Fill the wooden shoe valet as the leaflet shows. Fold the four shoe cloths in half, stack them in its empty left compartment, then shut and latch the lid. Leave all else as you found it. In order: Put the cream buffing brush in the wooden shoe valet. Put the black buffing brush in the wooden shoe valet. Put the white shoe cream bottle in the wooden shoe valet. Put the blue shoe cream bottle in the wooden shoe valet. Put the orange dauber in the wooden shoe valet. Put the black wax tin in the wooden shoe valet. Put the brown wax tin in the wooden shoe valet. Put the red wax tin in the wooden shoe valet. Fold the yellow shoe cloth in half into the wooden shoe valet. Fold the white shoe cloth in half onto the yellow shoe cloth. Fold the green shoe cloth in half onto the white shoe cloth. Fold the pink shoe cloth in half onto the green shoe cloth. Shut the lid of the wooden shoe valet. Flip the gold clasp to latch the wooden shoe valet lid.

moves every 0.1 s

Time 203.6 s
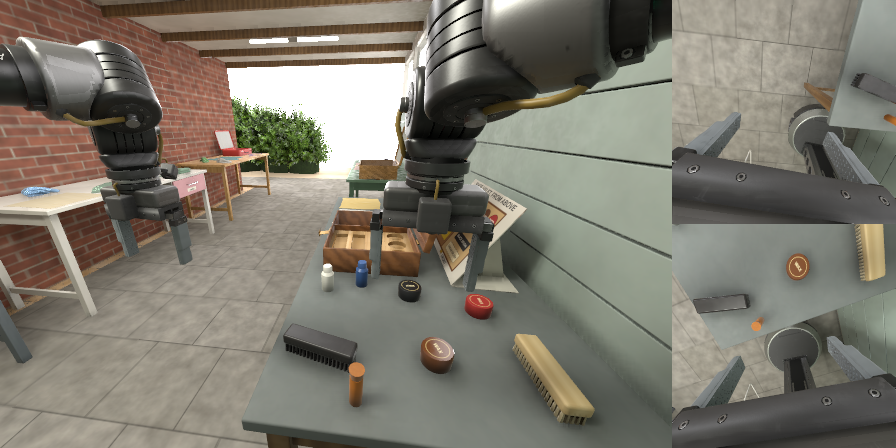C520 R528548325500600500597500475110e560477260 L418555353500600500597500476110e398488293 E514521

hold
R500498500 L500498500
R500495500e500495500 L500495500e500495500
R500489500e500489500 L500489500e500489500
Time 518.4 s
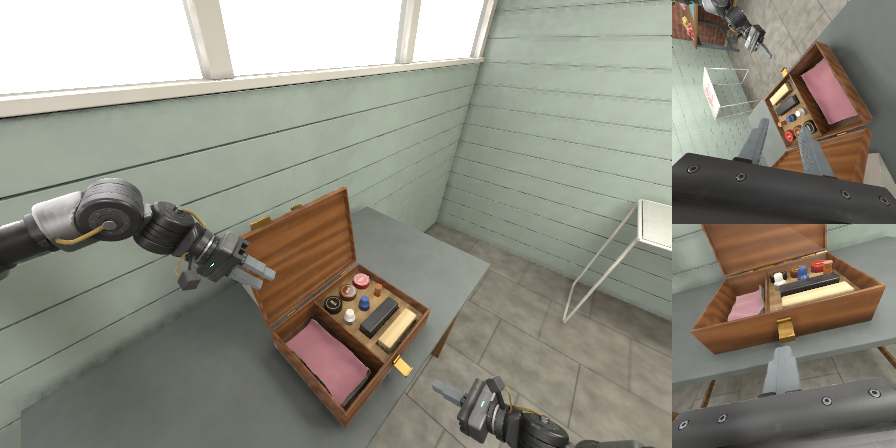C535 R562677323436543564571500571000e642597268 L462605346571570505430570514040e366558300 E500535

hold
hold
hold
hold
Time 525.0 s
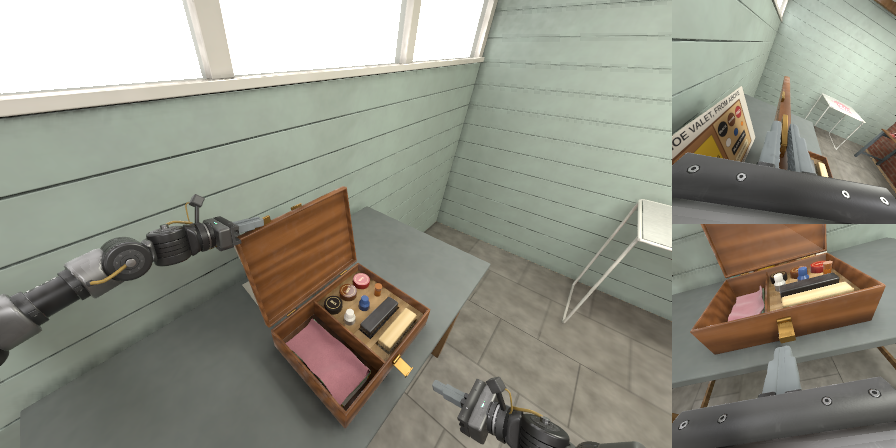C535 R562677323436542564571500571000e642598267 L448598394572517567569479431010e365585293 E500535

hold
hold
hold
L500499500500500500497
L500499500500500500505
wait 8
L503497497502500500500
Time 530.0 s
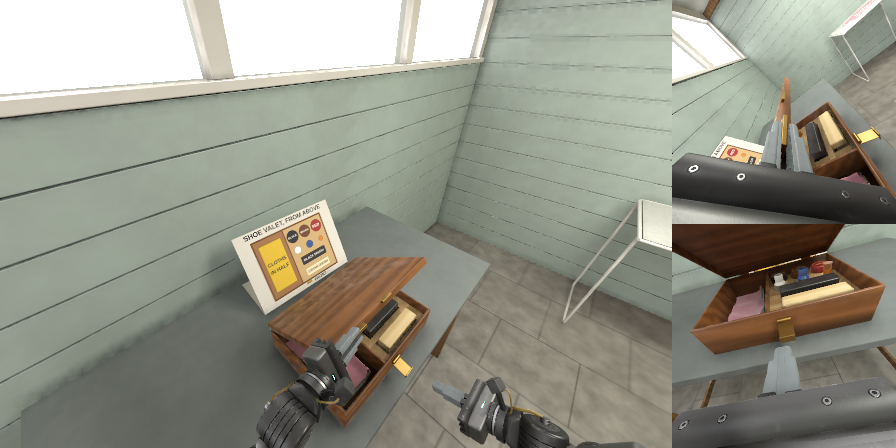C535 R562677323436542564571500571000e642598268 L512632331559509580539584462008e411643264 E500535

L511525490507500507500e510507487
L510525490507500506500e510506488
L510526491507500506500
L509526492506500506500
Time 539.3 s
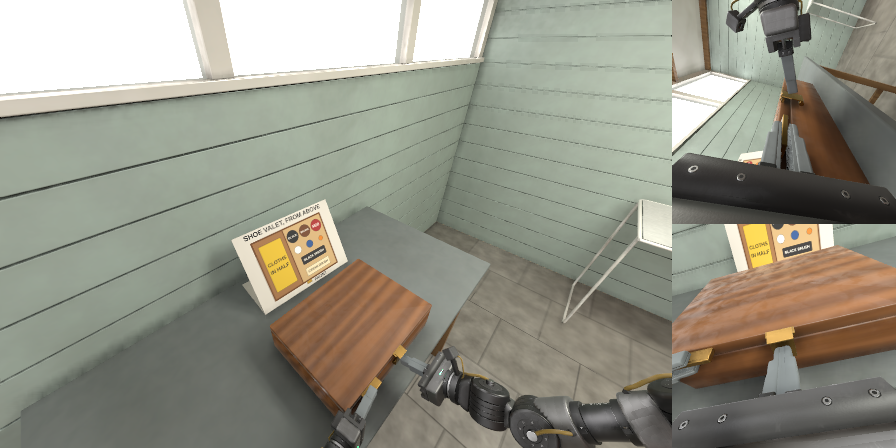C535 R546680341436543564571500571000e630604282 L523676320557500582502600499008e429649251 E500535

R497500503
R498501502
R497500503 L500501500
hold
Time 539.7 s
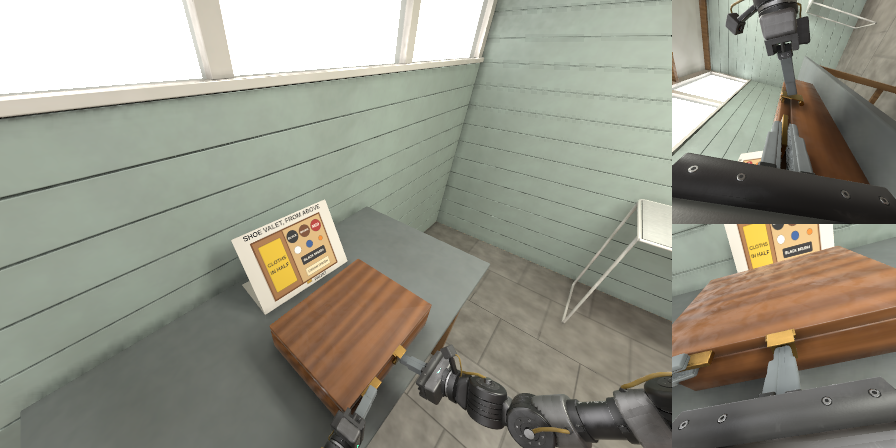C535 R545679341436543564571500571000e629604283 L523676321557500582502600499008e429649251 E500535

hold
R499501501
R502501498
R506501494
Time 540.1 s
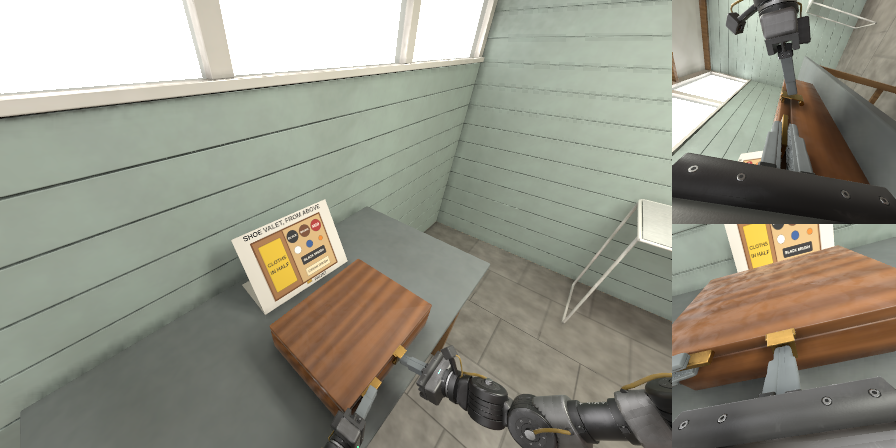C535 R545680341436543564571500571000e630604282 L523676320557500582502600499008e429649250 E500535

R510501491501500501500
R511501489
R512500488500500500514
R516498483500500500513
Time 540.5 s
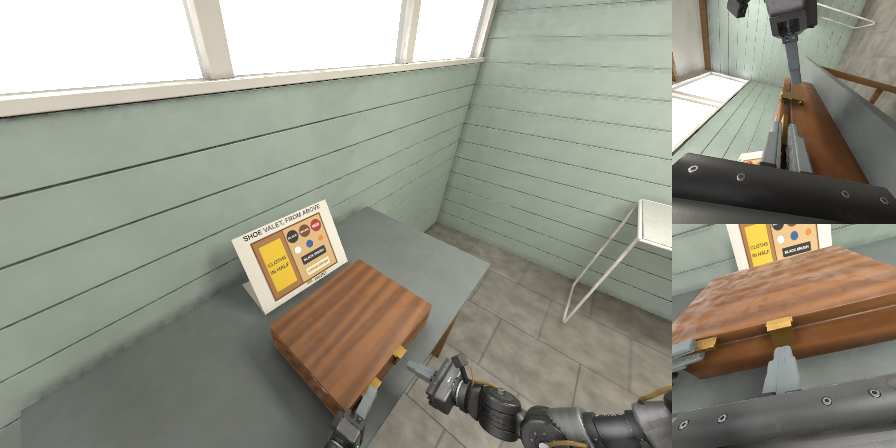C535 R550680336436542564571500571000e633603278 L523676320557500582502600499008e429649250 E500535

R521495479500500500528
R525493475e518487482
R526492474500500500529e518485482
R526492473
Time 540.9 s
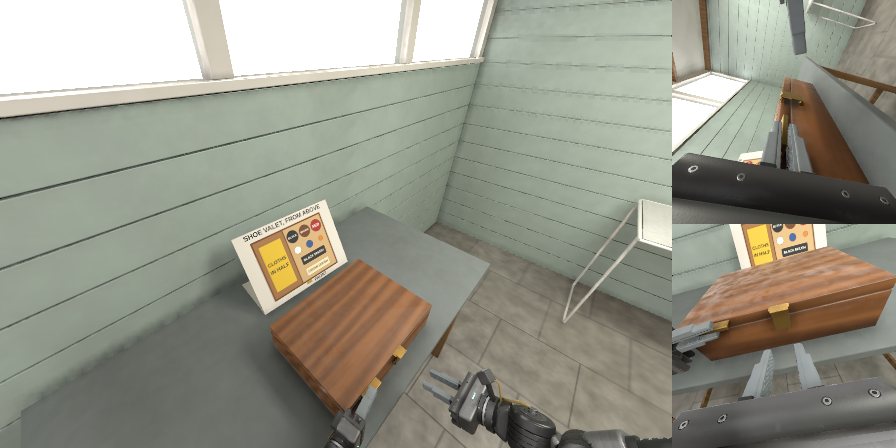C535 R560677326436542564571500571035e640599271 L523676320557500582502600499008e429649250 E500535

R524493474500499500522
R520494479
R515495486
R508497493
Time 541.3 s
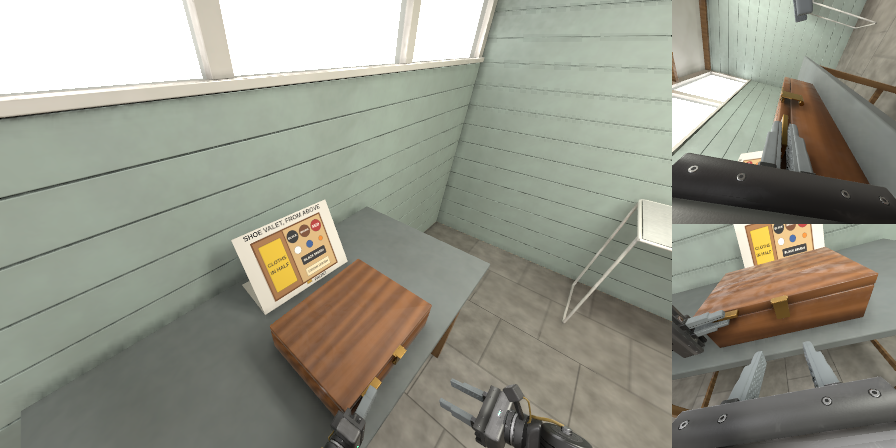C535 R568674318436542564570500571050e645593264 L523676320557500582502600499008e429649251 E500535

hold
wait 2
L499500501
L499499500
L500497500
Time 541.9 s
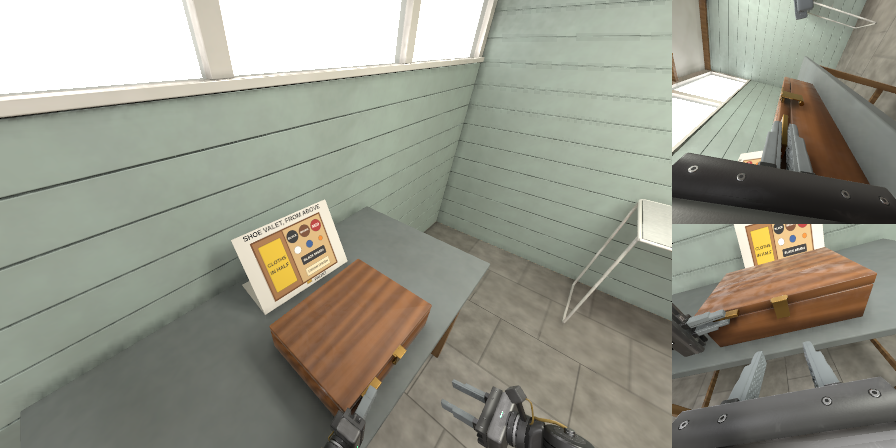C535 R568674317435542564570500571050e646593263 L523676320557500582502600499008e428649250 E500535

L500496500
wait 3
R500500499 L500497500500500499490
L500498500500500499514
L500499500500500500512
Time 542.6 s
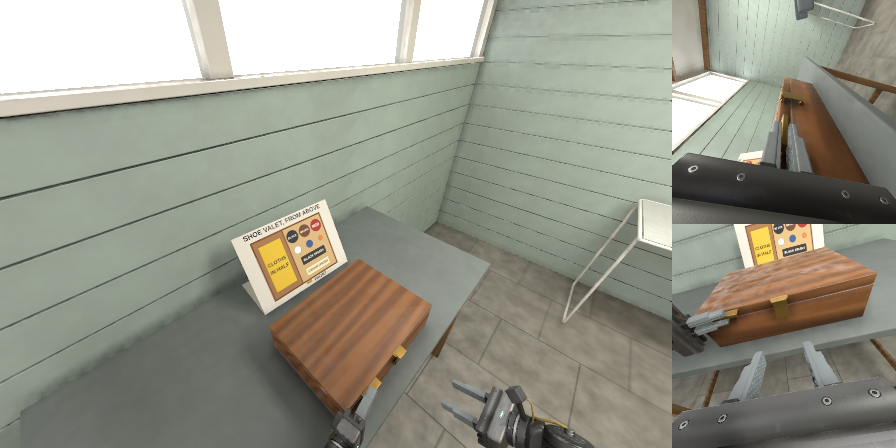C535 R568674317435542564570500571050e646593263 L523676320557500582502600498008e428649250 E500535

hold
L500499500500500499500
L499502500500500500510
hold
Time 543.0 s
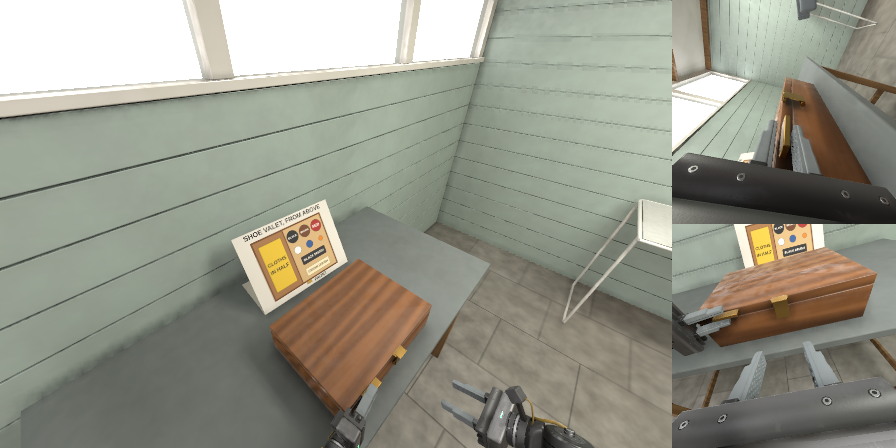C535 R568675317435542564570500571050e646593263 L523676320557500582502600499020e429649250 E500535

hold
hold
L500500498
L500500495
L499500492500500500503
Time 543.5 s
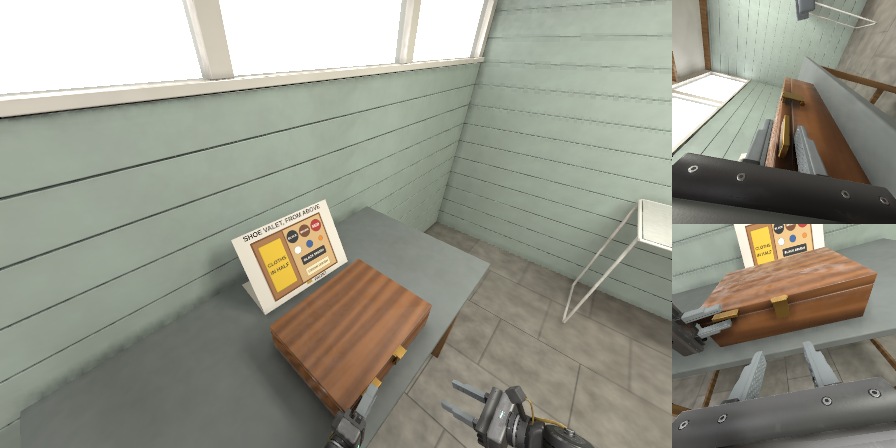C535 R568675317435542564570500571050e646593263 L523676320557500582502600499030e429649250 E500535

L499500487
L499500483500500500505
L499499481
L499498481500500500504
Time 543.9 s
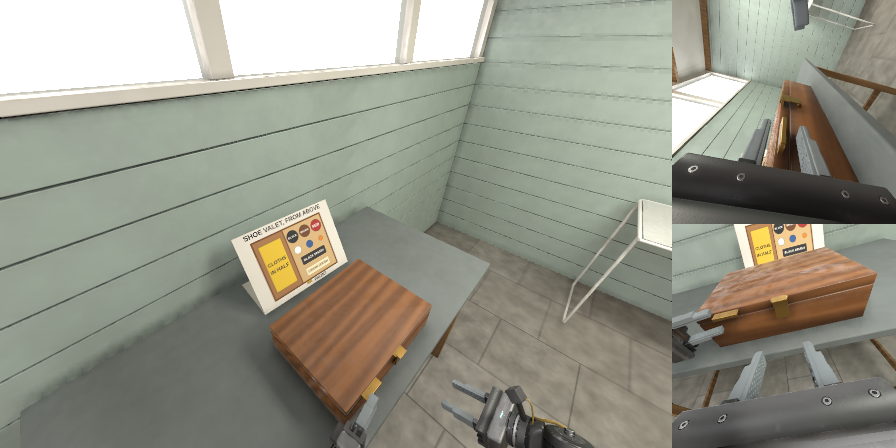C535 R568675317435542564570500571050e646593263 L522676313557500582502600499035e427650246 E500535

L499494477
L498488473500500499504
L497484470
L497481469500500500505e490500486
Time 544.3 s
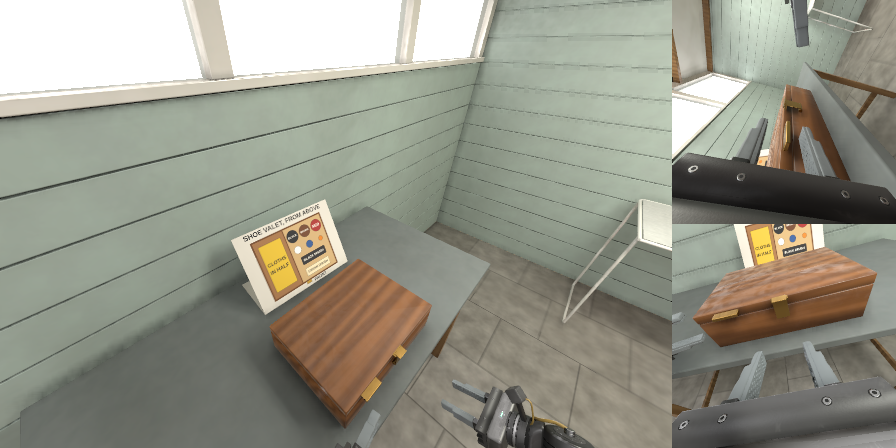C535 R568675317435542564570500571050e646593263 L522672303557500582502600498043e424650240 E500535

L497480469
L497480470
L497483475
L498488482
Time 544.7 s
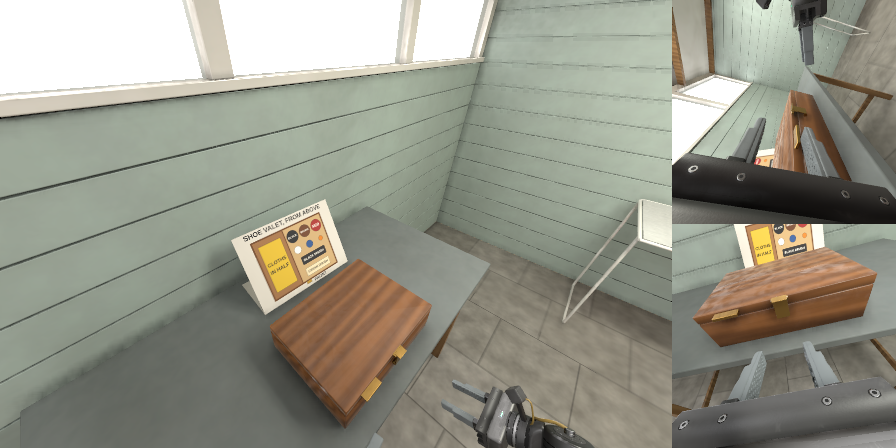C535 R568675317435542564570500571050e646593263 L520665292557501582501600498048e421650233 E500535

L499493490
L500497497501500499503
hold
L500500500500500500500
